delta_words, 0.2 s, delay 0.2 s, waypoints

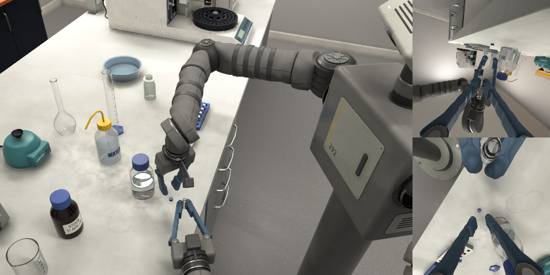R -66 799 695, -13 98 14, -83 -3 -55, 22. L -19 753 588, -19 0 98, -98 0 -19, 4. Camera 860, 3 66 75, 100 -5 0

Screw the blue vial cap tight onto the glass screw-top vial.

R left 2 down 22 away 6 tipaway 1 ccw 7 L right 1 near 1 tipaway 0 close 4
